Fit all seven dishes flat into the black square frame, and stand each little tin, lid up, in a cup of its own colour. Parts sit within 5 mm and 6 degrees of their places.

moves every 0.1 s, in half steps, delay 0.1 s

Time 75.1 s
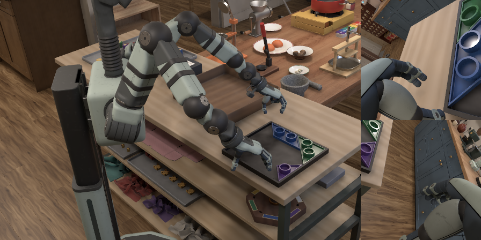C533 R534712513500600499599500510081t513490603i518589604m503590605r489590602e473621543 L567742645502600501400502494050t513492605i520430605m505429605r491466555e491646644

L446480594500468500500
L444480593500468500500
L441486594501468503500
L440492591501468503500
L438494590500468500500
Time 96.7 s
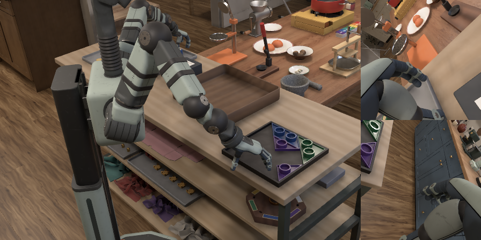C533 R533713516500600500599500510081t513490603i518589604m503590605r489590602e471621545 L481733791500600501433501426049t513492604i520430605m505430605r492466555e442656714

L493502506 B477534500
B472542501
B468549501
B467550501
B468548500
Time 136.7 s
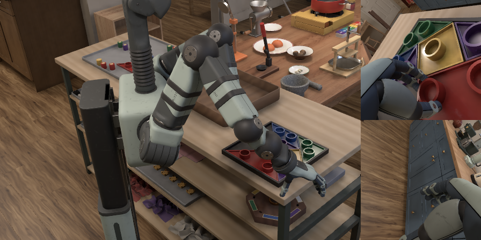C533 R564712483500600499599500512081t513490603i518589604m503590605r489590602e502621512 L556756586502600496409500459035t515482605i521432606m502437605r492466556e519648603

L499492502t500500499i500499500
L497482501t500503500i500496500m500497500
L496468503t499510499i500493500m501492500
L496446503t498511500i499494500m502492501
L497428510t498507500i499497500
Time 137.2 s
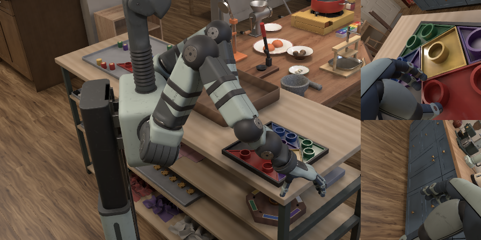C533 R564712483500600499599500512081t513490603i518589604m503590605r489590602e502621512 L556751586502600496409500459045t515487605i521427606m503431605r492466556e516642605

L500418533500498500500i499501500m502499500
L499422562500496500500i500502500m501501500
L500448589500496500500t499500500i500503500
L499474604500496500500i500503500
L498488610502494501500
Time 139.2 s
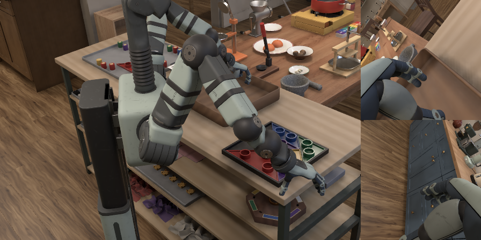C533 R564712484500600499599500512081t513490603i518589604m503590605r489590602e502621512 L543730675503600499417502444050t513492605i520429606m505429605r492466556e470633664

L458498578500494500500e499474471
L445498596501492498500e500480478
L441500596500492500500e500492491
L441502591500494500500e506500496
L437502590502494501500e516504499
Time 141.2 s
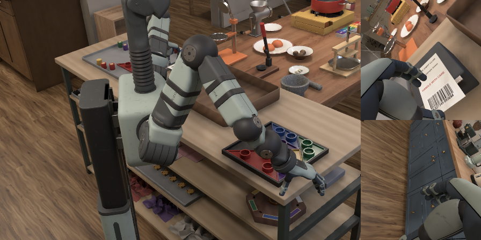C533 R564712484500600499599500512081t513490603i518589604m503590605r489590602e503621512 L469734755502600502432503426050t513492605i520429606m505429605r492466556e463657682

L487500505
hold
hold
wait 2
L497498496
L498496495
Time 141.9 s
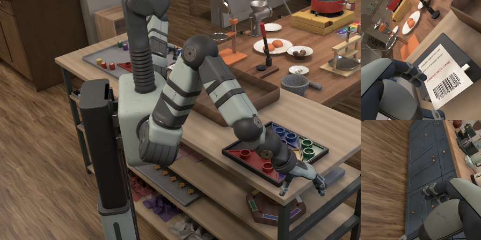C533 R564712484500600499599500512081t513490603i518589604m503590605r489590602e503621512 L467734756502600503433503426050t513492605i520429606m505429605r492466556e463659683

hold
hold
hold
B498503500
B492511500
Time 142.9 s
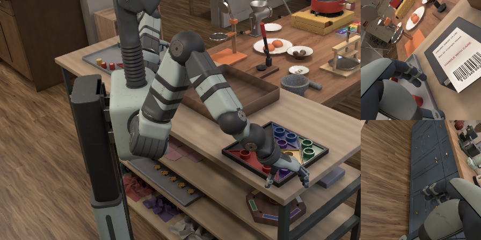C533 R551712498500600499599500512081t513490603i518589604m503590605r489590602e488621529 L454734770502600503433503426050t513492605i520429606m505429605r492466556e448659700

B465552499
B466551500
B468546500
B472540500
B478533500
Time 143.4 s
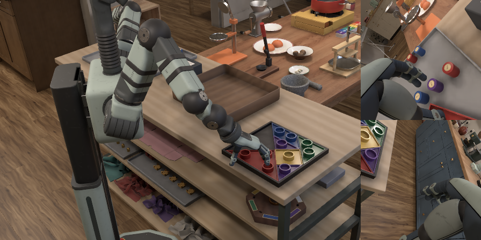C533 R528712525500600499599500511081t513490603i518589604m503590605r489590602e467621553 L431735797502600502432503426050t513492605i520429606m505429605r492466556e428658723

B484525500
B491513500
hold
hold
hold
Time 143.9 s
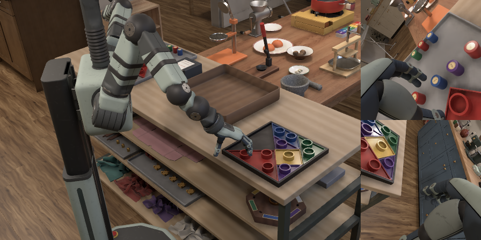C533 R523712531500600499599500511081t513490603i518589604m503590605r489590602e462621559 L426734803502600503432503426050t513492605i520429606m505429605r492466556e423658730

hold
hold
hold
hold
hold
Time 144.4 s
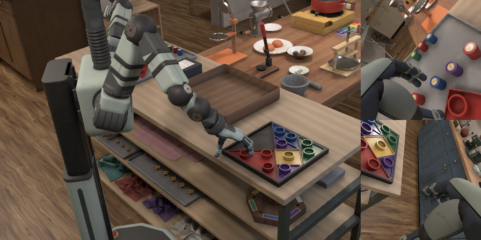C533 R523712531500600499599500511081t513490603i518589604m503590605r489590602e462621559 L426734803502600503432503426050t513492605i520429606m505429605r492466556e422659730

hold
hold
L496518498
L496538500
L496550498
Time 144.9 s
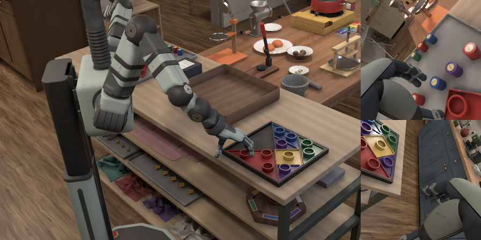C533 R523712531500600499599500511081t513490603i518589604m503590605r489590602e462621559 L426738803502600503432503426050t513492605i520429606m505429605r492466556e422661731

L497552496
L497544496
L496530498
L496516498
hold
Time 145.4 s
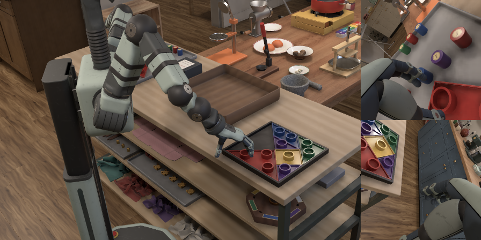C533 R523712531500600499599500511081t513490603i518589604m503590605r489590602e462621559 L426749803502600503432503426050t513492605i520429606m505429605r492466556e421666733

hold
hold
L499512497
L499526497500498500500
L498530499
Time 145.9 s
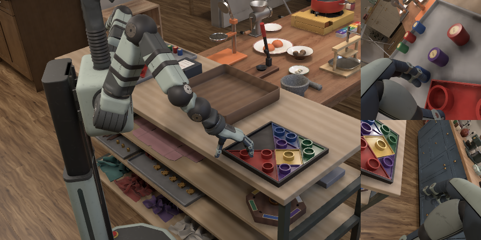C533 R523712531500600499599500511081t513490603i518589604m503590605r489590602e462621559 L426753803502600503433503426050t513492605i520429606m505429605r492466556e420668733

L500526500
L499514497
hold
hold
L499498497t501495500i498505500m498506500
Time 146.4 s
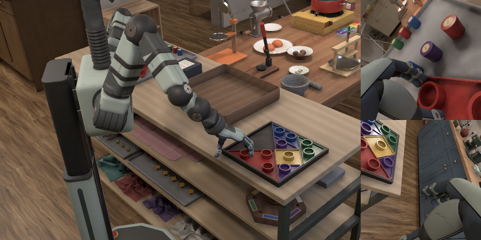C533 R523712531500600499599500511081t513490603i518589604m503590605r489590602e462621559 L426756803502600503433503426050t513492605i520429606m505429605r492466556e420670734

Lt502482500i498508501m498507502
Lt502478499i499513499m499513497
Lt504471492i500513498m500513496
Lt504469489i501513498m500513496
Li500513498m500512496
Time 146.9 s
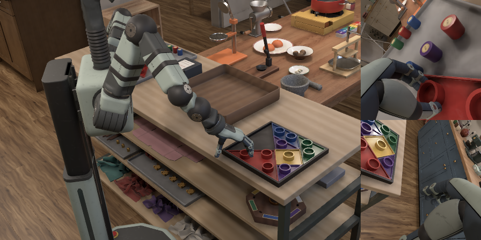C533 R523712531500600499599500511081t513490603i518589604m503590605r489590602e462621559 L426756803502600503433503426031t515480605i520435606m503437605r492466556e420670734

Lt502471489i500513498
Li499514497
hold
Li498515497
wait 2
L499490497
L499480497
L499468497
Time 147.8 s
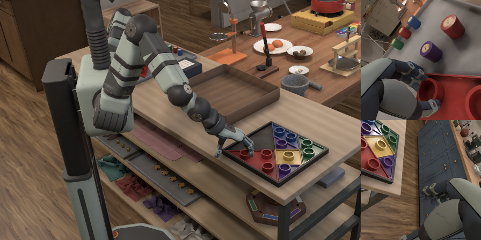C533 R523712531500600499599500511081t513490603i518589604m503590605r489590602e462621559 L426754803502600503433503426031t516478605i522434606m502437605r492466556e420669734

L497458496
L497448496
L502444496
L519452483500506500500
L541460466500510500500
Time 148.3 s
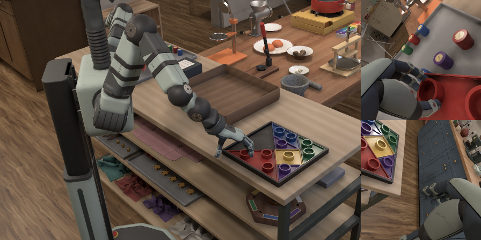C533 R523712531500600499599500511081t513490603i518589604m503590605r489590602e462621559 L428742802502600503432503427031t516478605i522434606m502437605r492466556e424662731

L557454454500512500500
L566448445500516500500
L571458439499518502500
L575472436499518502500
L577486432500518500500
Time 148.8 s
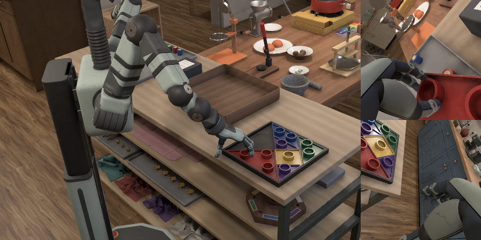C533 R523712531500600499599500511081t513490603i518589604m503590605r489590602e462621559 L446732787502600503422503438030t516478605i522434606m502437605r492466556e438649722

L578494429498520499500
L577496428498520499500
L576496424500520500500
L575496423500520500500
L575496423500522500500
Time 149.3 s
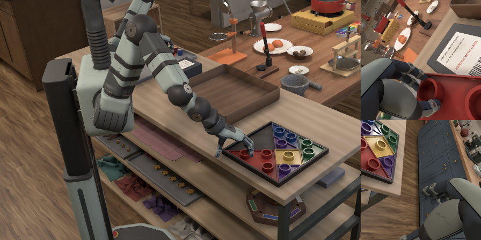C533 R523712531500600499599500511081t513490603i518589604m503590605r489590602e462621559 L468732767502600503412503453030t516478605i522434606m502437605r492466556e452643710

L573496422500522500500
L571496421499520502500
L567496419499520502500
L568496417500520500500
L567496417500520500500
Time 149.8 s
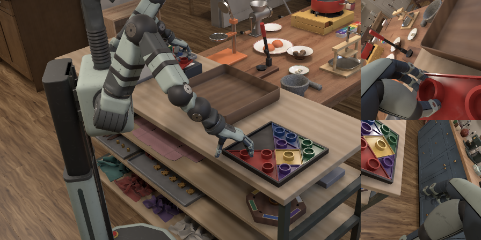C533 R523712531500600499599500511081t513490603i518589604m503590605r489590602e462621559 L488732746502600502404503472030t516478605i522434606m502437605r492466556e464640695

L565496416498520499500
L563496415498520499500
L561496414500520500500
L563498410500520500500e531506431
L558500410500520500500
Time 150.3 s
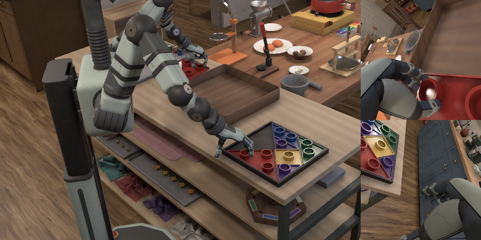C533 R523712531500600499599500511081t513490603i518589604m503590605r489590602e462621559 L506732722503600501401503490030t516478605i522434606m502437605r492466556e471639678

L558500410500522500500
L556500411500520500500
L554500410500520500500
L551502407500520500500
L550502404500520500500
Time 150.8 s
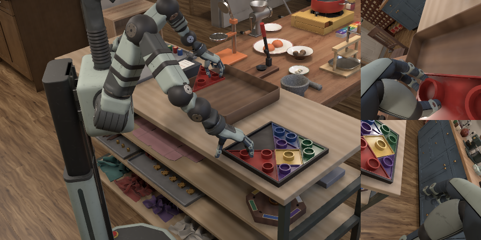C533 R523712530500600499599500511081t513490603i518589604m503590605r489590602e462621559 L521733697502600501400502510030t516478605i522434606m502437605r492466556e475641660

L550502404500522500500e494496462
L548500403500522500500e485482486
L547498407501520498500e484480497
L543500405501520498500e489486499
L542500403500520500500e493494505
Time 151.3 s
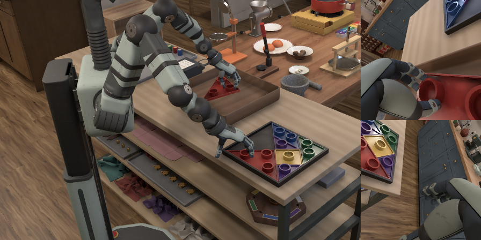C533 R523712530500600499599500511081t513490603i518589604m503590605r489590602e462620559 L535735671503600501404502529030t516478605i522434606m502437605r492466556e472638655

L540500402500520500500e498498508
L541498400498520499500e506508501
L538498403498520499500e512514493
L535502399500520500500e516518499
L532502400501520498500e518522495
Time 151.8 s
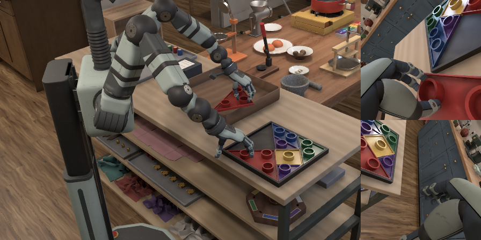C533 R523712530500600499599500511081t513490603i518589604m503590605r489590602e462620559 L546736643502600500412502547030t516478605i522434606m502437605r492466556e474640655

L531500402501518498500e520528490
L529500398500520500500e524534487
L529502398500520500500e526540488
L526510404500518500500e529550481
L522520407500518500500e530558479
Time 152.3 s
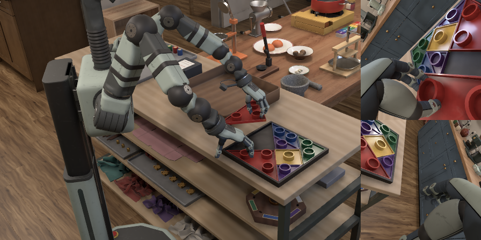C533 R523712530500600499599500511081t513490603i518589604m503590605r489590602e461621559 L554737618502600500421502561030t516478605i522434606m502437605r492466556e480649651

L517534424499514497500e530562483
L512544448499510497500e528562489
L504542473e520550494
L499534493500502500500
L497520501
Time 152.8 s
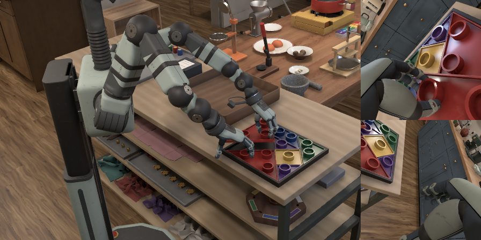C533 R524712530500600499599500511081t513490603i518589604m503590605r489590602e461621559 L558748602503600500427502569030t516478605i522434606m502437605r492466556e485662648

hold
hold
hold
hold
hold
L497498505
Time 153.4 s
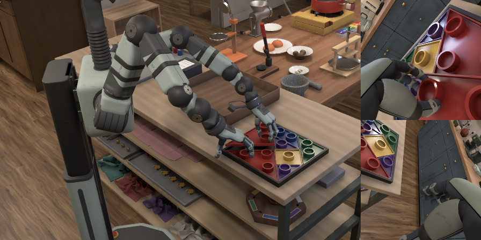C533 R523712530500600499599500511081t513490603i518589604m503590605r489590602e461621559 L558749602503600500427502569030t516478605i522434606m502437605r492466556e486663648

hold
hold
hold
L496500503
L496504503
L497508501502500501500
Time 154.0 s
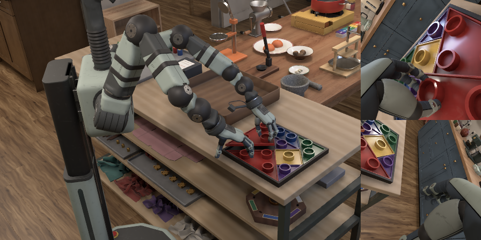C533 R523712530500600499599500511081t513490603i518589604m503590605r489590602e461621559 L558750603503600500427502569030t516478605i522434606m502437605r492466556e486663648

L497508501
L497508501
L496508503
L495508502
L495508502
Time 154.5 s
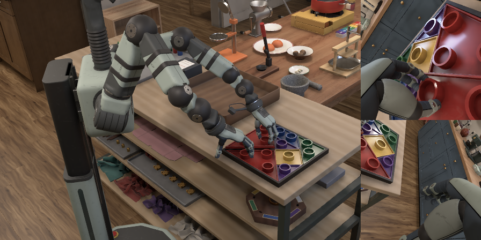C533 R523712530500600499599500511081t513490603i518589604m503590605r489590602e461621559 L558753603503600501427501569030t516478605i522434606m502437605r492466556e486665648

L497510501
L499508502
L496506503
L496504503
L496504503
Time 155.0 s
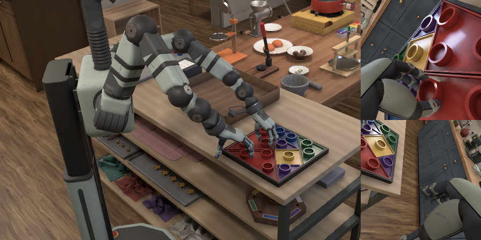C533 R524712530500600499599500511081t513490603i518589604m503590605r489590602e461621559 L558756603502600501427501569030t516478605i522434606m502437605r492466556e487667647

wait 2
Lt501480494i499511499m501509498
L497498501t500494499i500503500m500503500
L497496501t500501500i500499500m500499500
L497496501
L497494501i500499500m500499500
L497490501t500500499i500499500m500499500
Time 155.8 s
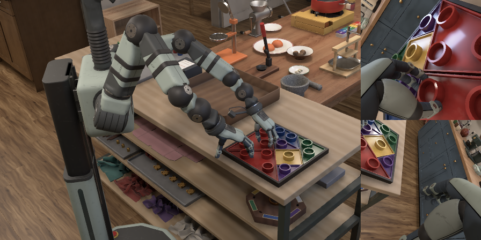C533 R524712530500600499599500511081t513490603i518589604m503590605r489590602e461621559 L558756603502600501427501569035t516481605i522432606m502435605r492466556e487667647

L496480503t500503500i500497500m500497500
L495470506500498500500t499509500i499494500m501493500
L490462526500492500500t498512500m502492500
L482462551499488502500t497508500i498497500m503495500
L474466578497482501500i499501499m502499499
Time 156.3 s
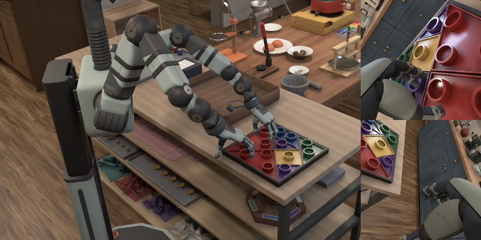C533 R523712530500600499599500511081t513490603i518589604m503590605r489590602e461621559 L556748608502600501424501565052t514491605i521426606m503427606r492466556e484659650

L467474597500476500500i499502500m502502500
L463474604500474500500i500503500
L462474602500474500500i500502500
L462474602500474500500m500501500
L461474601499474502500
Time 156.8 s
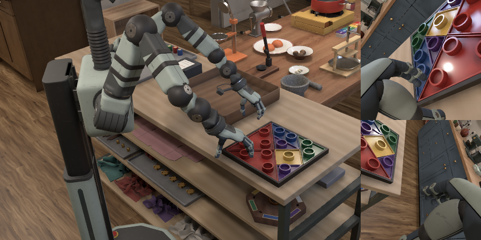C533 R523712530500600499599500511081t513490603i518589604m503590605r489590602e461621559 L547741636502600501411502545050t513492605i520430606m505429605r492466556e477643664

L460482603499474502500
L460490603502474501500
L456494605502474501500
L455494603500474500500
L454496600500472500500
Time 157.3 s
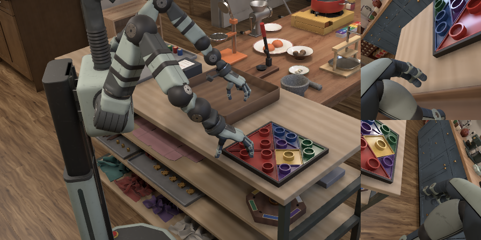C533 R523712530500600499599500511081t513490603i518589604m503590605r489590602e461621559 L535738667502600501402502518050t513492605i520430606m505430605r492466556e467635677

L454496600499472502500
L453494599499474502500
L450494600500474500500
L450496600502472501500
L448496599502472501500
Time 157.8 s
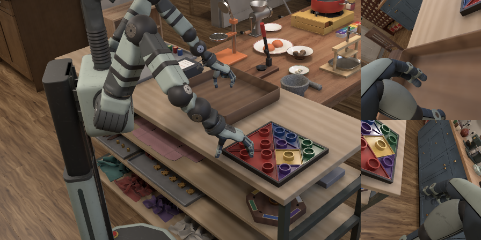C533 R523712530500600499599500511081t513490603i518589604m503590605r489590602e462621559 L523737692501600501400501495050t513492605i520430606m505430605r492466556e457632690

L449494598500474500500
L446494598500474500500
L445494596500472500500
L444496593499472502500
L444496595499472502500
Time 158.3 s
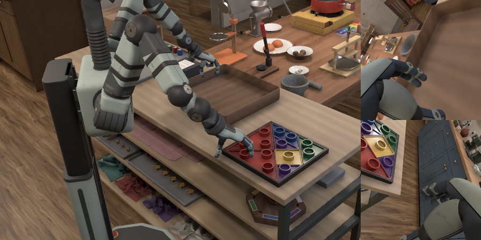C533 R523712531500600499599500511081t513490603i518589604m503590605r489590602e462621559 L508736721500600501406500467050t513492605i520430606m505430605r492466556e445631700

L444494593500474500500
L440494593500474500500e481500511
L438496592502472501500e508498493
L438496592502472501500e526502488
L440498589500472500500e529508496
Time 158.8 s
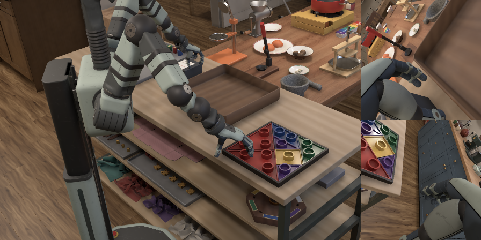C533 R523712531500600499599500511081t513490603i518589604m503590605r489590602e462621559 L492734747500600501417501444050t513492605i520430606m505430605r492466556e442631703

L437498590500472500500e509514513
L435498591500472500500e492516527
L433498590500474500500e499520526
L430498591500474500500e498524528
L433500585500472500500
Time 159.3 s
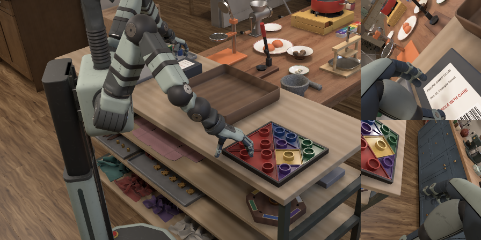C533 R523712531500600499599500511081t513490603i518589604m503590605r489590602e462621559 L476734770500600500432500426050t513492605i520430606m505430605r492466556e442635708

L433500585502472501500
L431508584502474501500
L430520582500474500500
L430528582500472500500
L428530581500474500500
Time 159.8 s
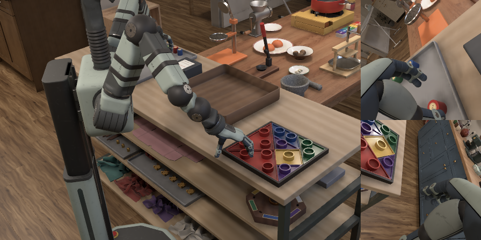C533 R523712531500600499599500511081t513490603i518589604m503590605r489590602e462621559 L456739796500600500456500410050t513492605i520430606m505430605r492466556e436645720

L429532579503474499500
L429532575503474499500
L435528566500476500500
L445520554500482500500
L459512540502486501500
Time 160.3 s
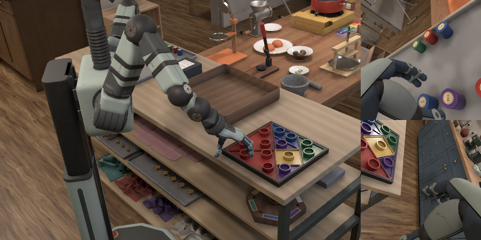C533 R523712531500600499599500511081t513490603i518589604m503590605r489590602e462621559 L440746813500600499474499404050t513492605i520430606m505430605r492466556e427661730

L468508529502488501500
L482502514
L492498503
L498496499
hold
Li500501500m500502500
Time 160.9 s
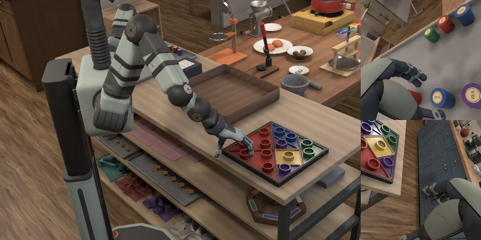C533 R523712531500600499599500511081t513490603i518589604m503590605r489590602e462621559 L436748818500600500479500402050t513492605i520430606m505430605r492466556e425665732

L499504497t500497500i500504500m500505500
L500510496m500505500
L500516496t500496500i500505500m500505500
L499520497t499496500i500505500m500505500
L499520497t499496500i500506500m500505500
L499516497t500496500i500506500m500505500
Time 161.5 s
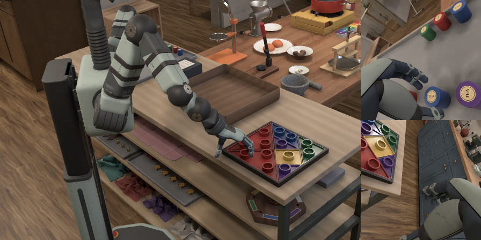C533 R523712531500600499599500511081t513490603i518589604m503590605r489590602e462621559 L436752817500600500479500402038t513487605i520436606m505437605r492466556e425668733

L499510497t500496500i500506500m500505500
L497506496t500495500i500507500m500505500
Lt500495500i500507500m500505500
L499500497t500494500i500507500m500505500
Lt500498499i499503499m500501499
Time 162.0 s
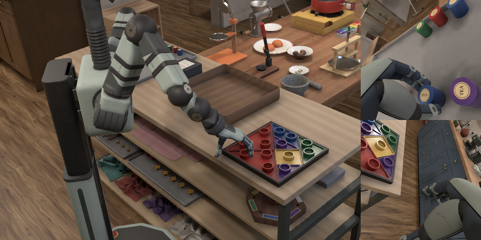C533 R523712531500600499599500511081t513490603i518589604m503590605r489590602e462621559 L437755817500600500478500402025t512483605i521445606m505444606r492466556e425669733

L499496497t501492498i499504498m500502498r500500499
L496490498t501486497i499506498m500505498r500500497
L498482499t502483496i499508498m500506498
L499470497
L501458494i498509497m500507497r500500498
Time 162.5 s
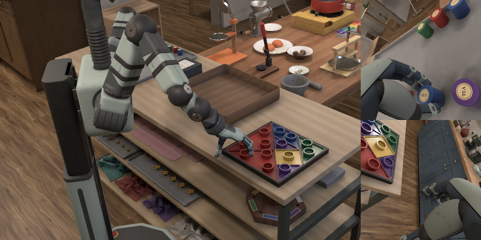C533 R523712531500600499599500511081t513490603i518589604m503590605r489590602e462621559 L437752817500600500479500402023t512481604i521445606m505444605r492466553e425667733

L510446483500502500500r500500498
L522444468500506500500r500500498
L540452444500512500500
L555466422500518500500m500507498r500500498
L564472413500520500500
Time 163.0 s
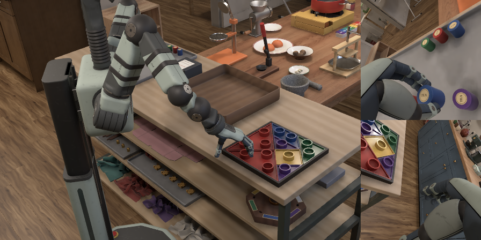C533 R523712531500600499599500511081t513490603i518589604m503590605r489590602e462621559 L443740808500600500472500404023t513481604i520446605m505445605r492466551e432651725

L565474411500518500500
L564474413500518500500r500499498e527446453
L564474413500520500500
L562476412498520499500
L562480412498518499500
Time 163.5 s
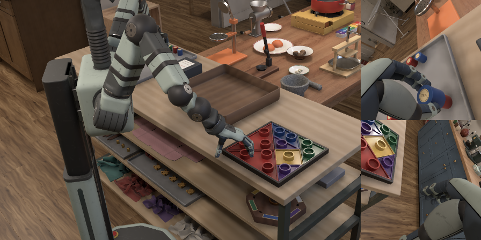C533 R523712531500600499599500511081t513490603i518589604m503590605r489590602e462621559 L461734785500600501456501410023t513481604i520446605m506445605r492465548e439637712

L565486409500518500500r500499499
L564494409500518500500
L563498410498520499500
L562498412498520499500
L561498409500518500500
